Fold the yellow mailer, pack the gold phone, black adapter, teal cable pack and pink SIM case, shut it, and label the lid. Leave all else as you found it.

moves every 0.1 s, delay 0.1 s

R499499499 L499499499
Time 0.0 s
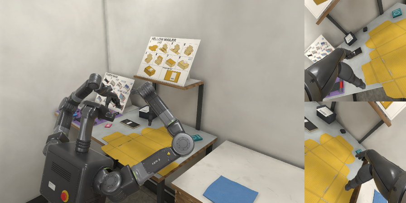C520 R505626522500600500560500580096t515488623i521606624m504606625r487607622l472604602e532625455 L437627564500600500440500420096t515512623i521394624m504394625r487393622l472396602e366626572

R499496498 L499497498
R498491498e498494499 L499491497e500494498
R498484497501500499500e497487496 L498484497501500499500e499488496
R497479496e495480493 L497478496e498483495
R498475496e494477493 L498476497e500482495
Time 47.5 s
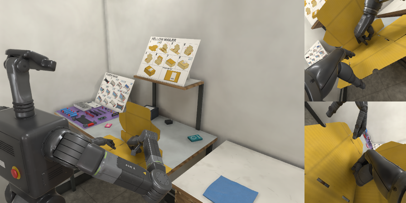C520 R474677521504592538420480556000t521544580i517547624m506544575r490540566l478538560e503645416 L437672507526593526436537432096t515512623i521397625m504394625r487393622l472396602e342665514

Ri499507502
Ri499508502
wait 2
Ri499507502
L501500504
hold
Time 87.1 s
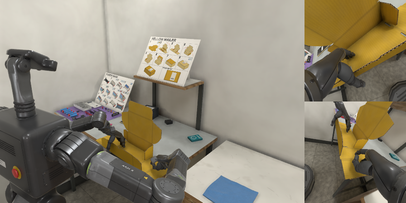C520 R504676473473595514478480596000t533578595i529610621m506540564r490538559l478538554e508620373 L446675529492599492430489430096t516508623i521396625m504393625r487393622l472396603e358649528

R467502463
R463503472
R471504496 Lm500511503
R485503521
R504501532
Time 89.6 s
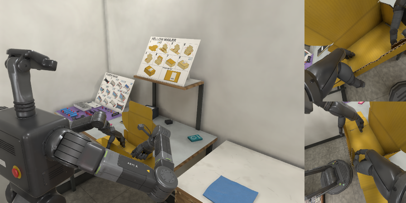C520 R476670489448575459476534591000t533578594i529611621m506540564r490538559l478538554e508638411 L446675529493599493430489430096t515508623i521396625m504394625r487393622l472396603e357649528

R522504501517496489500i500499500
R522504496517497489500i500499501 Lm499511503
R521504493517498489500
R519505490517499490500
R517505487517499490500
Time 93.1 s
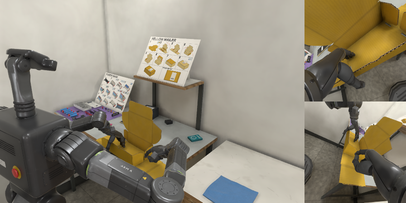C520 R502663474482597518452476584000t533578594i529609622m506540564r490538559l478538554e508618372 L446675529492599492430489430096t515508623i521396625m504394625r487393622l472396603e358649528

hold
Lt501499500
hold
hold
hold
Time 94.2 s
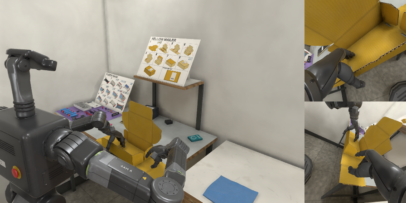C520 R502663474482597518452476584042t526526627i523608624m502559614r489544602l476533583e508618372 L446674529492599493430489430096t516508623i521396625m504394626r487393622l472396603e358649528

Rt492474495m502529504r499544509l495558509 Lm500510502
Rm501516499r501518498l497527496
Rr501511497l499508496
Rt499499500l500505498
Rl499505498
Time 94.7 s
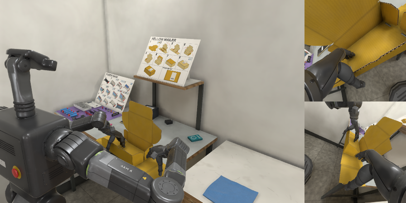C520 R502663474482597518452476584096t516488623i521606624m504606625r487604622l472601604e508618372 L446675529492599493430489430096t516508623i521396625m504394625r487393622l472396603e358649528

Rr500501500l500502499
R499501501501499500500l500501500 Lm499510503
R495505500506494501500
R492511499510489502500
R491520499511489502500
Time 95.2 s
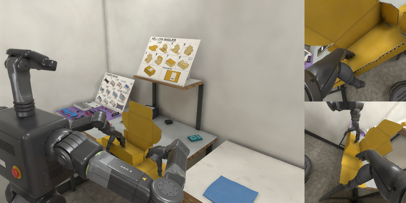C520 R501664473480596522448471580096t515488623i521606624m504606625r487607621l472604602e508619372 L446675528492599493430489430096t516508623i521396625m504393625r487393622l472396603e358649528

R492527501508491501500
R494532503504495501500
R495530505
R493521509500500500500
R490505512
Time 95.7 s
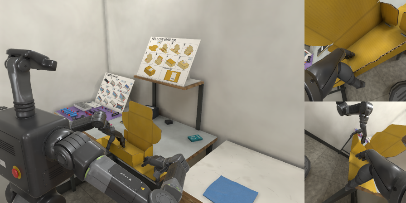C520 R497678474475593529441462571096t515488623i521606624m504606625r487607621l472604602e504630373 L446675528492599493430489430096t516508623i521396625m504393625r487393622l472396603e358649528

R491484511 Lm500510502
R491468510e507486501 Lt500499500
R491459511t501510504e509482501
R489460513t500513505 Lm501510503
R487461516500502501500t500514505
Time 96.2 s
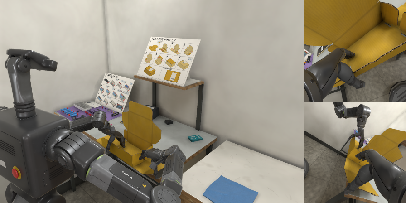C520 R494667478476593529440463571096t515480620i521606624m504606625r487607621l472604602e506628375 L446675528492599492430489430096t516508623i521396625m504393625r487393622l472396603e357649528

R485464519500505500500t500513504
R484466523498507499500t500511503
R482469526497508498500
R481472528496509497500t500504501 Lm500511504
R479476530495509497500t499501500
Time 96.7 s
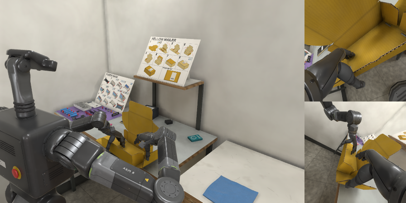C520 R486650488481594528447467578096t516494625i521606624m504606625r487607621l472604602e509625381 L445675528492599492430489430096t516508623i521396625m504393625r487393622l472396603e358649528

R477481532494509497500t499500500
R478485531495508497500t499499500
R487491520497506498500t499499500
R497498505500501500500t499500500 Lm500511503
R512510484503495502500t499500500
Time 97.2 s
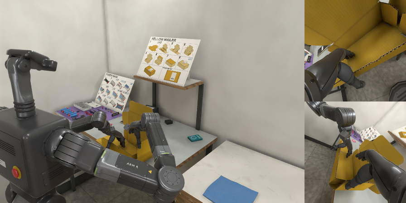C520 R477642500489597522456476586096t515490624i521606624m504606625r487607621l472604602e512629399 L446674529492599493430489430096t516508623i521396625m504394626r487393622l472396603e358649528

R525517470505491503500t499500500 Lm500511502
R535514466504489502500t500499499
R540506471501489500500
R545498476497489498500 Lt499499501
R546494480495489497500t501498500 Lm501511503
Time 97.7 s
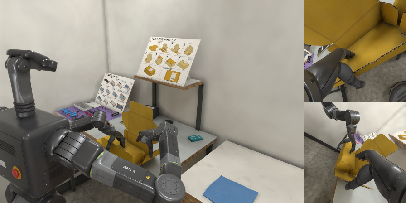C520 R492647485483596524444470577096t514489623i521606624m504606625r487607621l472604602e511624383 L446675528492599493430489429096t516508623i521396625m504394625r487393622l472396603e358649528

R546496479494490496500
R543503477495492496500 Lt500499500
R539515474496495497500 Lm500510503
R534525472e497492485
R530532471e496492483
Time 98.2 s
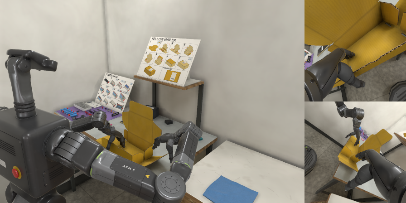C520 R514650473485598516432479571096t515487623i521606624m504606625r487607621l472604602e511621382 L446675529492599493430489429096t515507623i521396625m504394625r487393622l472396603e358649528

R526529473e497494487
R516519483e497498491
R506507495e499499497
hold
hold
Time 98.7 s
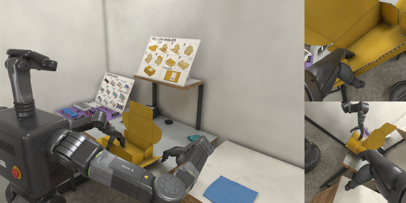C520 R523660464486598515432479571096t515487623i521606624m504606625r487607621l472604602e510619377 L446675528492599493430489429096t515508623i521396625m504394625r487393622l472396603e358649528

Lt501499500
hold
hold
R500499502
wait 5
Lt500499501
hold
R499507503 Lt499499500
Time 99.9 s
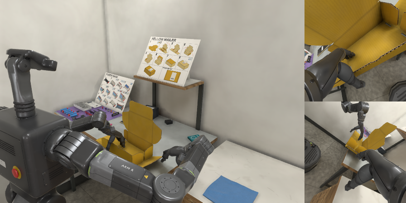C520 R523660464486598515432479571096t515488623i521606624m504606625r487607621l472604602e510619377 L446675529492599493430489429096t516508623i521396625m504394625r487393622l472396603e358649528

R498520504
R492521509
R485507516
R481489521 Lm500510503
R482477520
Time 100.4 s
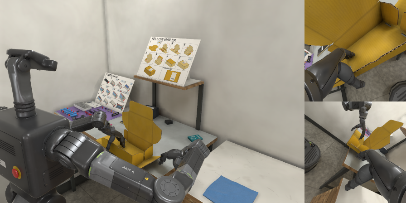C520 R519665468486598515432479571096t515488623i521606624m504606625r487607621l472604602e509622378 L446675528492599493430489429096t515507623i521396625m504394625r487393622l472396603e358649528

R484473518
R483473519
R481476521
R479479523 Lt501500500
R479482524
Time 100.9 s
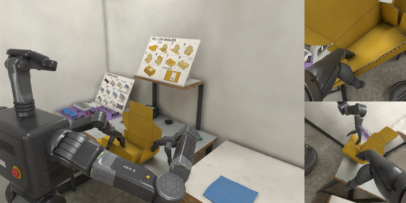C520 R510653477486598515432480571096t515488623i521606624m504606625r487607621l472604602e511623384 L446675528492599493430489429096t515507623i521396625m504394625r487393622l472396603e358649528

R478485525m501501500
R477489525t500501500i500498500m501500500r500496500l500497502
R477493525t500510503i500495502m500497501e502505520
R478496524t500526505i500486504m500490501
R481498522t500502501i500499501m500497500r500499500
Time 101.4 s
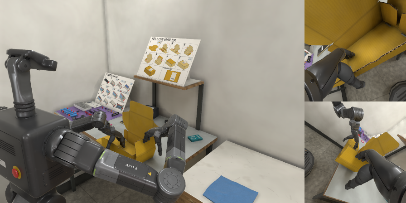C520 R499647489486598515432480571094t515493625i521602625m504603626r487603622l472602604e512627394 L446675529492599493430489430096t516508623i521396625m504394625r487393622l472396603e358649528

R483502520t500499498i500498499m500498499r500495500l500497502
R484503518i500504498m500498499l500496502
R484506517t500499499r500496500 Lt499499500
R485509517
R486512516t500505500i501499498m500495500r500495500l500498501
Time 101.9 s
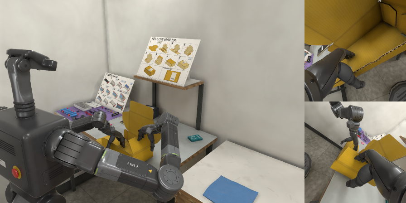C520 R490648498486598515432480571084t515497624i520595627m504597625r487598621l472598606e512630403 L446675529492599493430489430096t516508623i521396625m504394625r487393622l472396603e358649528

R487514515t500505500i501501498m500495500r500495500
R488516514i500510497m500495500r500495500l500498501
R489518513t500504500i500504499r500497500l501496502 Lt500500501
R490520511501500501500t500514500i500495501m500496500r500497500l501495502
R493522508t501527499i500484502m500494500
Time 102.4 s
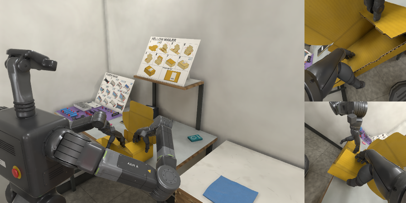C520 R484656504486598515432479571075t515504625i521598626m504590625r488591621l472594608e510635408 L446675529492599493430489430096t515508623i521396625m504394625r487393622l472396603e358649528

R496523506502500502500t502538493i500478500m500489499r500496500l500496501
R498524504503500502500t502531492i499480498m500488499r500496500l500496501
R496523505502500502500t502529491i499484497m500487498r500491500l500492500
R492521508499498500500t501519495i500492498m500493499r500491500l500492500 L496514499m501510503
R491520510496497498500t501508499i500498500m500498500r500498500l500498500
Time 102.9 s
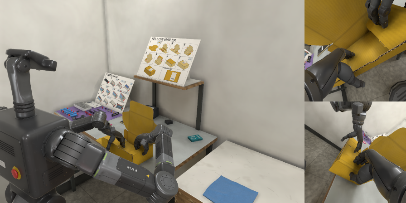C520 R483665505483597519433475570034t516527622i520576625m504577624r488583621l473584609e507639407 L445675528492599493430489429096t515508623i521396625m501393625r487393622l472396603e358649528

R494518508495497496500t500496501i500504501m500504500r500506500l500506500 Lt501500500
R496516505495498495500t500499501i500504502m500504501r500506500l500503500
R499513502494499495500t500502500m500503500l500502500 Lm504509504
R501508501495499495500t500507500i500493499m500499501r500492500l500494500 Lm504509503
R502506500495498495500t501517497i500487497m500495500r500486500l500489500 Lm505509503
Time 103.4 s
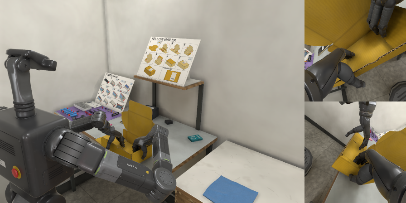C520 R482671507491599509429487569043t516520623i520579627m504578624r488586622l473586609e506640412 L445674529492599493431489429096t516508623i521396625m502394626r487393622l472396603e357649528

R502506499496498496500t502528492i500482495m500492499l500489500
R502504499t503532489i500481495m500492498 Lm505508503
R501504499500499500500i500487497m500495499
R500503500501499502500t503528489i500487497m500494499r500496500l500496500 Lt499499500m506508503
R500504500i500485496m500495500r500495500l500495500 Lm506507502
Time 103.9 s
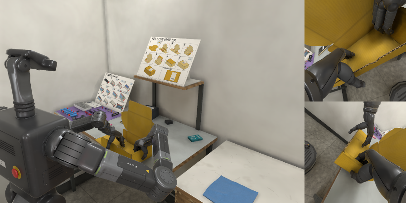C520 R484673505495600506427492568021t516532622i521568624m504569623r488572622l473574609e507639413 L445674529492599493431489428096t516508623i521396625m502395626r487393622l472396603e358649528

R500504500500499501500t503527489i500483495m500494499r500495500l500495500
R501505500500498501500i499482495r500496500l500496500 Lm506507502
R501505499
R502505498500499501500m500494499r500495499
R502506497500499501500
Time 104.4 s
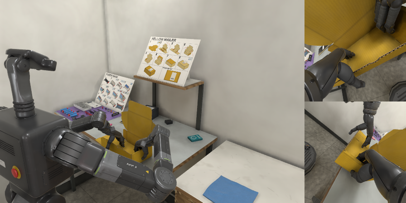C520 R484673504492599507426490567019t516534622i520568625m504568623r487567622l472568610e507639412 L445675529492599493431489428096t516508623i521396625m504394625r487393622l472396603e358649528

R503506497500499501500
R504506496500499501500 Lm506507502
Rt502524490i500480494m500492497r501494498
hold
Rt502521491 Lm505506503
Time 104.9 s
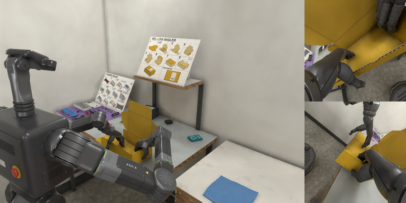C520 R485673504490599509426487566016t516537621i520568625m504567624r487566621l472567610e507640411 L445675529492599493431489428096t516508623i521396625m504394625r487393622l472396603e358649528

Rt502523490i500479493m501491497l500497500
hold
hold
Lm505506503
Rt503520492i500486496m500498501r500499500l500498500
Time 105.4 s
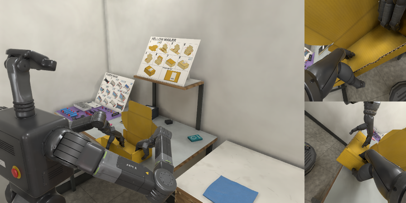C520 R486674503491599509426487566004t515542620i520560623m505561621r488561620l472565609e507640410 L445675529492599493431489428096t516508623i521396625m504394625r487393622l472396603e358649528

R500505500
R500512500t503520491i500484495m500496499l500498500
R500519501t503521491i499482494m500493498r500499500l500497500e498503499
R499526501t503523489i499483494m500494499 Lm505506503
R499528501
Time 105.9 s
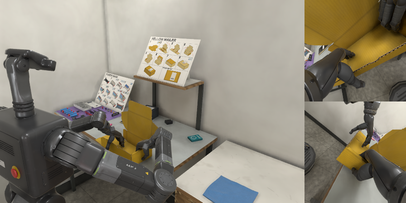C520 R486675503491599510426486566003t516543620i520561625m504561623r488561620l472561610e507640410 L444675529492599493432489428096t515508623i521396625m504393625r487393622l472396603e358648528

R499524501 Lt500503501
Lt500504500
Lt500504500
hold
Lt500501500
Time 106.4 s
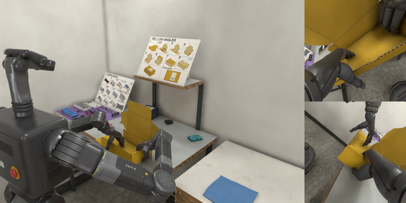C520 R486677503490599510426486566003t516543620i520561624m504561624r488561620l472561610e506640410 L444674529492599493431489428096t515513623i521396625m504393625r487393622l472396603e358648528

Lm505508502
L501513496t500499500
L499501495
L498484494
L496465493
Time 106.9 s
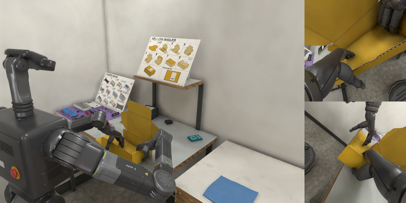C520 R486677503490599510426486566003t516543620i521561624m504560624r488561620l472561610e506640410 L444674528490599491431487429096t515512623i521396625m507396626r487393622l472396603e358648528

L494451495m500499499
L493452496500505500500m496495498
L496458499502510499500m496494498e503476515
L500469503504514498500e496473518
L503479506505516497500e491477515
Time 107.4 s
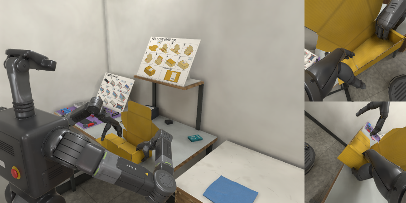C520 R486677503490599510426485566003t517543620i521561624m504561624r488561620l472561610e506641410 L442652525489599493425487436096t515512623i521396625m505395625r487393622l472396603e362640532

R499517500 L504487508505518496500
R499513500 L504489508506518496500
R499509500 L505488508506518496500
R498505500 L504488508506518496500
R498502501 L499493513502518496500e485503502
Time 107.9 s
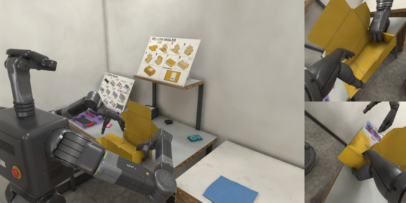C520 R486677503490599509426487566003t517543620i520561625m504561624r488561620l472561610e507640410 L444645528495600506408498461096t515512623i521395625m504394625r487393622l472396603e357632537

R498498500499499499500 L492499519498518495500e477508501
R496498498499498499500 L486503524495517495500e471509501
R493498495500496499500 L484503524495517495500
R494498494500497500500t503524488i500480492m500492497r500498500l500497499 L485503523495517495500
R497499496 L486503522495517495500
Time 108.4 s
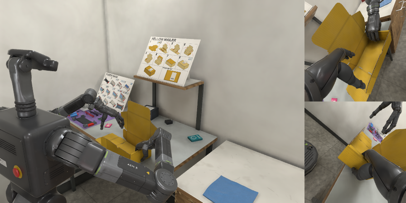C520 R484676502491599508423488563003t517544621i520562625m504561624r488561620l472560610e507640410 L440645539504600502401504491096t515512623i521395625m504394625r487393622l472396603e346634538

R499504498 L486503523495517495500
R499511500i498479492r500498499 L487503523495517495500
R499516500 L486503524495517495500
R499522499 L487504524495517495500
R499523499 L487504525495517495500
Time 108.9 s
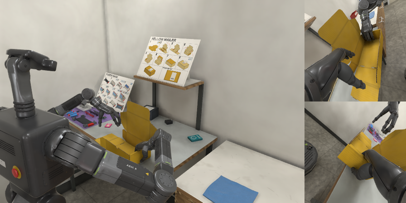C520 R484677502490599509423486563002t518544621i523562625m504560624r488559620l472559609e507640409 L433646549512599491403514520096t515512623i521395625m504394625r487393622l472396603e340635538

L489504525495517495500
R499523499497499499500 L494504518497512497500
L499502509
hold
hold
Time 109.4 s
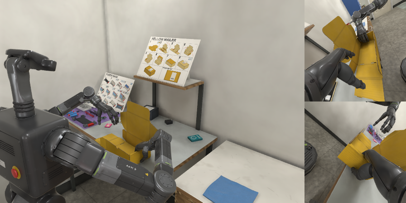C520 R484677502489599510423485562002t518544621i523561625m504560624r488559620l472559609e506641409 L429647557515597483410521538096t515512623i521395625m504394625r487393622l472396603e342634539

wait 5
L502501502
Lt509495502i501495498m500499500
Lt539471501i502486494m500491498r500496499l499499499
L501501502t558441486i504470482m500475493r499485494l496494496
Lt547417465i505467475m500465486r497477488l492487490
